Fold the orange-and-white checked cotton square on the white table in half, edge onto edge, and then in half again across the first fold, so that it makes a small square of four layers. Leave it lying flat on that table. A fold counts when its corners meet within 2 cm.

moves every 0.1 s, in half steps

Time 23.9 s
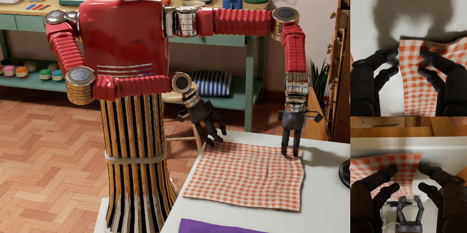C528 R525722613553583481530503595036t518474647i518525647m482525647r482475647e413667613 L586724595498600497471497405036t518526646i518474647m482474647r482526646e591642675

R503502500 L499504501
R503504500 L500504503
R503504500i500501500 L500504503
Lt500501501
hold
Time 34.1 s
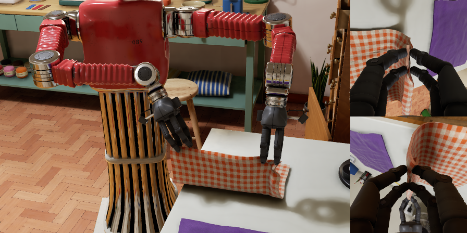C528 R497694558543575450528541587003t519491647i518510648m482506649r482494649e391647604 L558696538488591460473458413000t519508646i518492647m482492648r482510647e579636642

R527532580509502497500 L532532581509502497500
R526536578509500497500 L530538580510502499500
R526542578510500499500 L530542577511502497500
R526544572510500499500 L530546571510500496500
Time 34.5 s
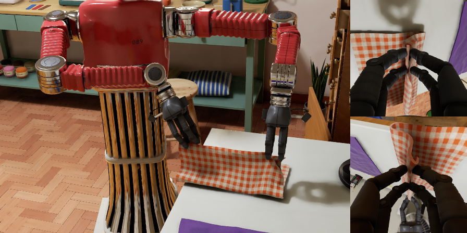C528 R502701573544577454529536589003t518491647i518510648m482506649r482494649e395653605 L564703553489593465471464411000t519508646i518492647m482492648r482510647e585638655

R523550570509500497500 L527552568510500496500
R522554565509500497500i500487495m500485493r500515493e518534510 L526554564509500497500
R516550554509500497500t500508496i500486493m500484492r500516492e515530510 L522550554509500497500
R515544544507500499500t500509496i500484493m500482491r500518491e513530510 L519544543507500499500
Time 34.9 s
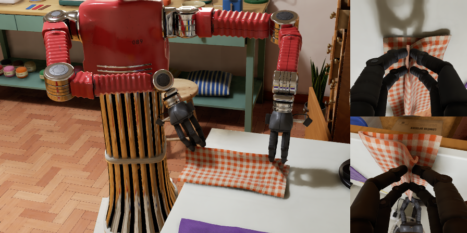C528 R507714588545580460530529591003t518491647i518510648m482505649r482495649e399661607 L570716568491596473470471409000t519508646i518492647m482492648r482510647e588641663

R510530530504500499500t500510495i500482492m500480490r500520490e508522509 L514530528504500499500
R504518518t500512495i500481491m500479489r500521489 L508518517
R500506508t500513494i500479490m500477488r500523488 L504506507501500499500
R497502503503500500500
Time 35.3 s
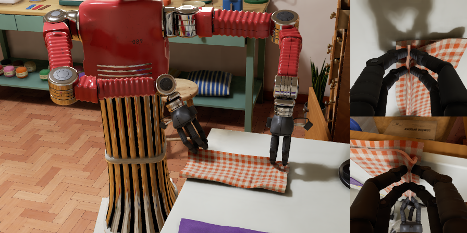C528 R509718593546580461530527591002t518492647i518510648m482505649r482495649e401664609 L572721573492596474470473409000t519508646i518492647m482492648r482510647e589642666

L501498499
R497496500
hold
L499498501
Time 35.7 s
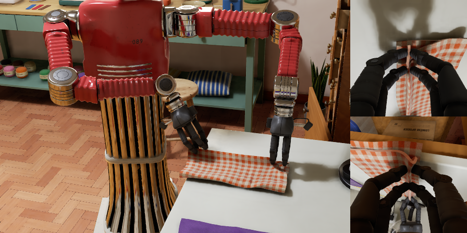C528 R509719593546580462531526592002t518492647i518510648m482505649r482495649e400664609 L572721573492596475470474408000t519508646i518492647m482492648r482510647e589642666

R497496497499500501500t500512494i500480490m500478488r500522488 L496498501i500519490m500519490
Rt500507496i500486493m500486492r500514492 Lt500493496i500513493m500513493r500487494
R497496500t500498499i500498497m500500496r500500496 Lt500502499i500500497m500501497r500498498
Rt500492500i500506499m500510498r500489498 Lt500508500i500492499m500493498r500506499
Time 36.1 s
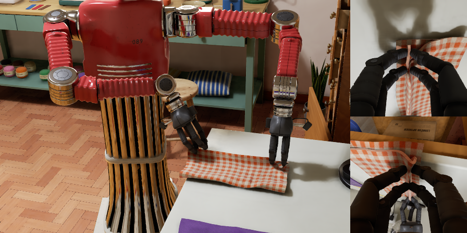C528 R509719593546580462530526592004t518490646i518510647m482506648r482494648e400664609 L571721573492596475470474408001t519509646i518492647m482490647r482510647e589642666

Rt500492500i500508499m500511499r500489499 Lt500509501i500491500m500492499r500508500
Rt500494500i500508500 Li500491501m500492500r500508501
Ri500504500 Li500496501m500496501r500504501
Ri500501500 Lt499500500i500499500m500499500r500501500
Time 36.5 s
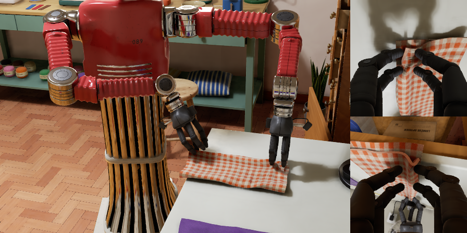C528 R509719593546580462530526592019t518482646i518517646m482516647r482484647e400664609 L571721573492597475470474408019t519518647i518483647m482482646r482518647e589642666

R501496501t500498500i500502500m500503500r500497500 L499496501t500501500i500498500m500499500r500501500
R503490503501502499500t500495500i500505500m500506500r500494500 L500488503503502500500t500505500i500495500m500495500r500505500
R503480506504506496500t500492500i500508500m500509500r500491500 L503478506506504497500t500508500i500491500m500492500r500508500
R503464511510510493500t500492500i500509500m500509500r500491500 L504462510510510496500t500509500i500491500m500491500r500509500
